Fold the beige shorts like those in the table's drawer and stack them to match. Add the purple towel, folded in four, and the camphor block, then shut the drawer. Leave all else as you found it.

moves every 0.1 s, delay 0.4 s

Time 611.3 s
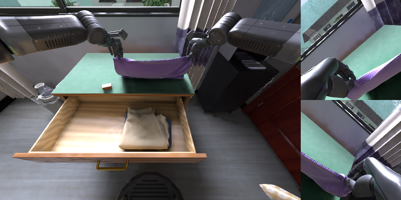C549 R554569384497598522490478597000t521551620i521563627m504548622r488549622l473552609e601525284 L456569383502598521491521403000t514449620i522440626m503443625r487449621l472447609e405520286 E500539

R500511487497500500500 L500512488497500501500
R500512488497500500500 L500512487497500501500
R500512488497500500500 L500512487497500500500
R500513488497500500500 L500512488497500500500
R500512489497500499500 L500512489497500500500
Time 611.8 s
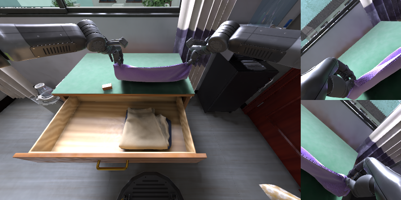C549 R554575378498598517490483598000t521551620i521563627m504548622r488549622l473552609e604525282 L456575377502599517490517402000t514449620i522440626m503443625r487449621l472447609e402521284 E500539

R499511490497500499500 L500511490497500501500
R500509491 L499510491
R500507493499500500500 L500507493498500500500
R500504495499500500500 L500504495e502499501
R499502497 L500501497
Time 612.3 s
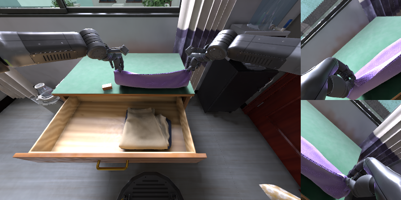C549 R554582373499599512490488599000t521551620i521563627m504548622r488549622l473552609e606527281 L456581372501599512490512401000t514449620i522440626m503443625r487449621l472447609e400522284 E500539

hold
hold
hold
R500498499
hold
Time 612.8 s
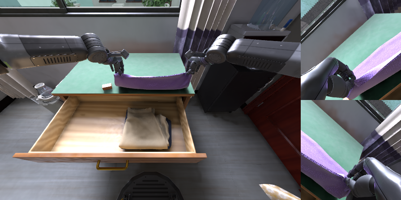C549 R554585370499599510490490599000t521551620i521563627m504548622r488549622l473552609e607528280 L456584369501600510490510401000t514449620i522440626m503443625r487449621l472447609e400522283 E500539

L499500500
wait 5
R500501501 L500500503
R500503504499500500500 L500503507500499500500
R499506508498499500500 L500505511
R499508510e490502509 L500506512
R499509511498500500500 L499507513
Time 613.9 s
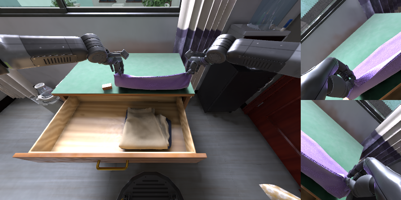C549 R554585370499599510490490599000t521551620i521563627m504548622r488549622l473552609e607528280 L456585370501600510490510401000t514449620i522440626m503443625r487449621l472447609e400522283 E500539

R499508510 L499507513499500500500
R500509510498500499500 L499508513
R500508511 L500508514
R500508511499500500500 L499508513
R499509510499500500500 L499508512
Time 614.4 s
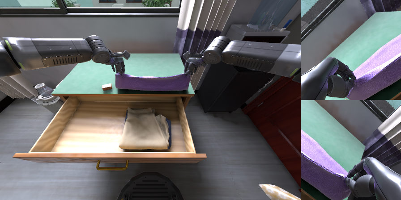C549 R554589375499600508489492599000t521551620i521563627m504548622r488549622l473552609e604529284 L456588375501600509491509401000t514449620i522440626m503443625r487449621l472447609e403525287 E500539

R499509510 L499508511
R499509510 L499509511
R499509510500500500500 L500510511
R500510510 L499510512
R499510510 L499511511
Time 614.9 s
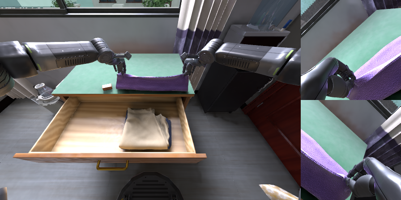C549 R554594380499600505489495599000t521551620i521563627m504548622r488549622l473552609e600533288 L456593382501600508491508401000t514449620i522440626m503443625r487449621l472447609e407530291 E500539

R500510509 L499510511
R499510509499500500500 L500511510
R499510510 L500510510
R499510510 L500511510
R499510510 L499511511
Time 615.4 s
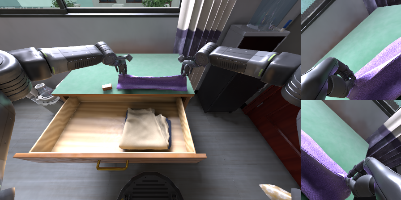C549 R553599386500600504489496599000t521551620i521563627m504548622r488549622l473552609e595537292 L455598388501600508491508401000t514449620i522440626m503443625r487449621l472447609e411535294 E500539

R499510509 L499511510
R499510509 L499511510
R499510509 L499510510
R499510510499500500500 L499511510
R499509509 L499509509
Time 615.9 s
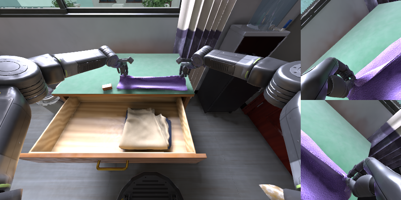C549 R553605391500600503489497599000t521551620i521563627m504548622r488549622l473552609e590542295 L455605394501600508491508401000t514449620i522440626m503443625r487449621l472447609e416541297 E500539

R499508507 L499508507500499501500
R500506504 L499506504
R500503502 L500504502
hold
R499499499 L500500499
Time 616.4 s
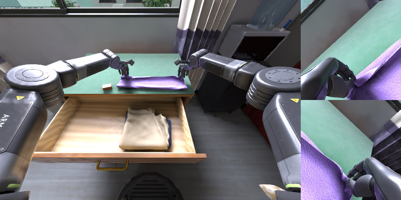C549 R552611397499600502489498599000t521551620i521563627m504548622r488549622l473552609e583548298 L455610400501600508491508401000t514449620i522440626m503443625r487449621l472447609e422548300 E500539

R499499499
hold
hold
Rt500525484i498471488m501498498r499502500l499502500 Lt506476484i498524489m502511494r500499500l500498500
Rt497505496i499485494m500508501r499509500l498510501 Lt503495497i499510495m501501498r500491501l498491501
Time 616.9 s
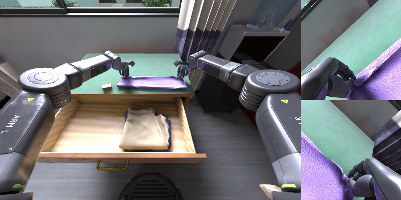C549 R553613398500600502489498599000t521551620i521563627m504548622r488549622l473552609e581551299 L455613402500600508491508401000t514449619i522440626m503443625r487449621l472447609e425551301 E500539

Rt494480503i499502497m500515502r499521501l499514501 Lt502520504i499494499m501489500r500482501l499485500
Rt494471504i499508498m500521503r500517500l500517500 Lt501529505i499488499m500486500r501485500l501486500
Rt493467505i500510499m500523504r501510499l501510499 Lt502533505i499488499m501487499l501489499
Rt497479502i500508500r501506499l501508499 Lt500518502i500492500m500493500r500494499l501492499
Rt499494500m500504500l500505499 Lt500505500m500498500
Rt500502500m500499500
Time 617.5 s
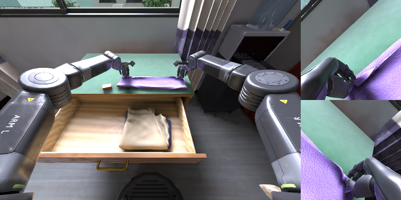C549 R552613399500600502489498599000t521549619i521564626m504552622r487558622l471560610e580551300 L455613402500600508491508401000t514450619i522439626m503439626r487440622l471439610e425551301 E500539

Ri500499500 Li500501500m500501500
hold
hold
hold
hold
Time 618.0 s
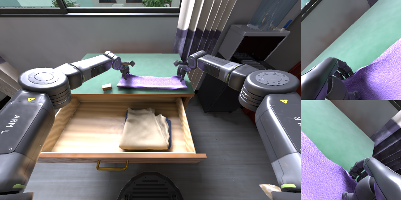C549 R552613398500600502489498599037t515520624i521573625m504573625r488572622l472574609e580551299 L454613402500600508491508401036t515479624i521428625m504427625r488428621l472426609e425551301 E500539

L500498498
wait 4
R500489498501500500500t500498500i500503501m500502500r500503500l500502500 L500489498501500499500t500502500i500497500m500498500r500497500l500497500e500493500
R500479498502500500500t500497500i500504501m500503500r500504500l500503500e502487499 L499479498501501499500t500503500i500496500m500496500r500496500l500496500
R500471497503500500500t500493500i500507500m500507500r500507500l501506500 L499472497502504500500t500509500i500491500m500491500r500491500l501492500
R500469496504499500500 L499473496502507501500i500492500m500492500r500492500
R501471494504497501500l500504500 L499478496502512502500
R501473492505496501500 L499482495502516503500l500497500
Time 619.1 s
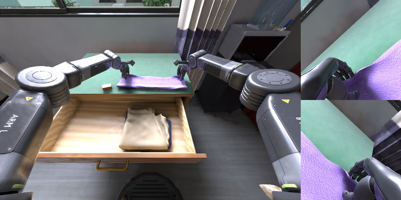C549 R552611398500600503489497599037t515521624i521573625m504573625r488574622l472575609e581550299 L454610401501600509491509401037t515479624i521427625m504427625r487426621l472425609e425550300 E500539

R502475488505496501500 L499486493503519504500
R502475484506496501500 L498486492503520504500
R502476479506495501500 L498487491502520503500
R502477476505495501500e525485482 L497488490502520503500
R503480473505495501500e525486481 L496490488503520504500
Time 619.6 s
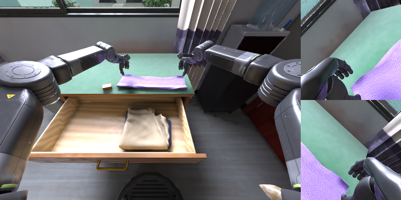C549 R553597397498599510485490598050t515515624i521579625m504579625r488580622l473582609e587542296 L454600401499599512473511404054t515488624i521418625m504418625r487418621l473417609e420545299 E500539

R503482470505496502500e527489478 L496492487503520504500
R503485467505496502500e528493476 L496493486502519504500
R503487465505496501500 L496494485502519504500
R503490466505496501500 L496495486502517504500
R503493469504496501500 L497497487502515503500
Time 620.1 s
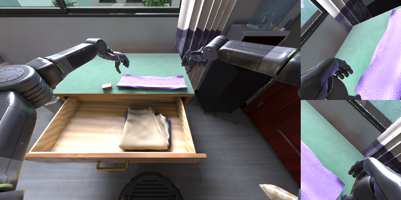C549 R554586386496598519478480595050t515515624i521579625m504579625r488580622l472582609e601534287 L453594396498599517441512420054t515488624i521418625m504418625r487418621l473416609e413546297 E500539

R502496476503497501500 L497498490502512502500
R501497483 L498499493501508501500
R500498490501499500500 L498499496500504501500
R499498495500499500500
hold
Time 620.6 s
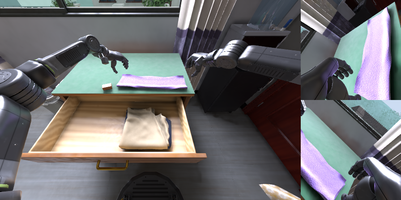C549 R556581371492596527472471592050t515515624i521579625m504579625r488580622l472582609e615532275 L451592391497598521420511441054t515488624i521418625m504418625r487418621l473416609e408548295 E500539

R500499499 L500499498
hold
hold
hold
R500499503500496498500t500498500i500502500m500502500r500502500l500502500
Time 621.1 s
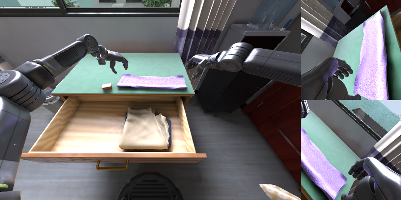C549 R556581367491596528471470591050t515515624i521579625m504579625r488580622l472582609e618533271 L451592389497598522417510446054t515488624i521418625m504418625r487418621l473416609e407549294 E500539

R499500507500491497500t500496500i500504500m500504500r500504500
R499502511500486495500l500502500
R499503513500484494500l500502500e490500512
R499504514501482493500l500502500e489505514
R499506513501482493500
R499509512501481493500
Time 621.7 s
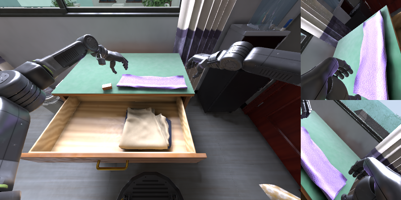C549 R556581369492596528465471589053t515513624i521581625m504581625r488581622l472583609e617533272 L451592389497598522417510446054t515488624i521418625m504418625r487418621l473416609e407549294 E500539

R499511512501481493500
R499512512501481494500
R498512511501482494500
R499514511501482493500
R499515511501482493500
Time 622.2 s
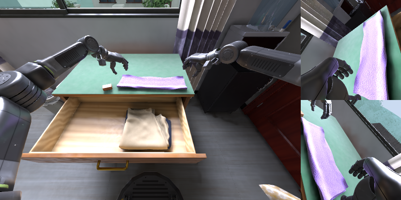C549 R556585376494596526438476575057t515511624i521583625m504583625r488583621l472586609e612537279 L451593390497598522417510446054t515488624i521418625m504418625r487418621l473416609e407549294 E500539

R499517510500481493500
R499517510500482493500
R499518509501484494500
R499519509501487495500
R499522507501492497500
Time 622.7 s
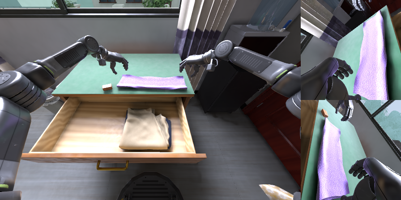C549 R555592383497597525416484551057t515511624i521583625m504583625r488583621l472586609e604547287 L451593390497598522417510446054t515488624i521418625m504418625r487418621l473416609e407549294 E500539

R499522505
R500519503
R500513502
R500507500
R500502499
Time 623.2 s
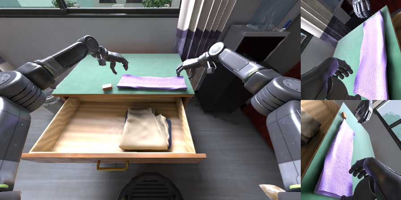C549 R555602388499597525404492528057t515511624i521583625m504583625r488583621l472586609e591554295 L451593389497598522417510446054t515488624i521418625m504418625r487418621l473416609e407549294 E500539

hold
hold
L500499499
R500500498
R500502498
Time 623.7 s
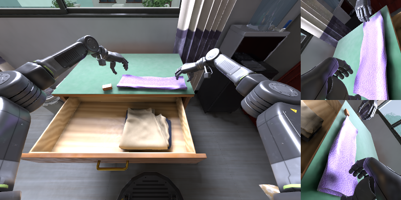C549 R555609389499597525404492528057t515511624i521583625m504583625r488583621l472586609e588558297 L451593389497598522417510446054t515488624i521418625m504418625r487418621l473416609e407549294 E500539

R500505498e496501504
R500506499
R500505499500500500500
R499505498
R499506497
R500506497
R500504498
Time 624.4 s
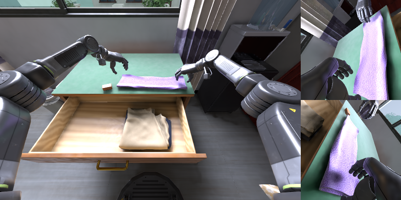C549 R555611389499597525404492528057t515511624i521583625m504583625r488583621l472586609e587558297 L451593389497598522417510446054t515488624i521418625m504418625r487418621l473416609e407549294 E500539

hold
hold
hold
hold
R500500498
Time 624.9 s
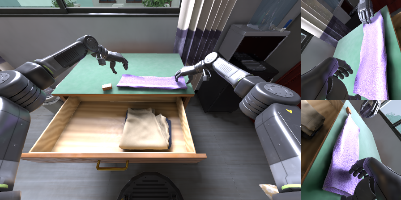C549 R555614389499597525404492528057t515511624i521583625m504583625r488583621l472586609e587560297 L451592389497598522417510446054t515488624i521418625m504418625r487418621l473416609e407549294 E500539

R500501498
R500502498
R500502498
R500502498
R500503498
hold
Rt501499500
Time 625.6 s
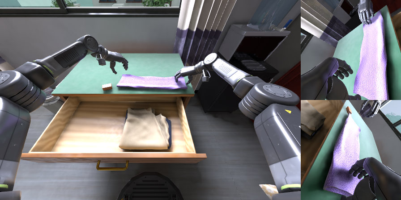C549 R555615389499597525404492528057t515511624i521583625m504583625r488583621l472586609e587560297 L451592389497598522417510445054t515488624i521418625m504418625r487418621l473416609e407549294 E500539

Ri500501501
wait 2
R500503499t501503500i500499500m500499500r500495500l500495500
R499503499499500499500t501511500i500495500m500497500r500494500l500494500
Rt502525496i500488498m500493499
Rt503531494i500484498m500492499
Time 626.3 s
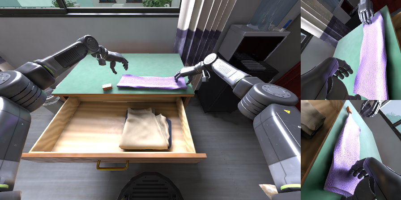C549 R555615389499597525404492528058t514510624i521583626m504583625r488583621l472586609e587560297 L451593390497598522417510446054t515488624i521418625m504418625r487418621l473416609e407549294 E500539

R500503498500500499500t504538486i500475495m500486497r500495500l500495500
R500503498t503526489i500478495m500487497r500492500l500492500
Rt501511497i500485497m500490499r500490500l500490500
R500503498499500498500t500501501i500490498r500492500l500492500
Rt499495504i500494500m500498501r500496500l500497500
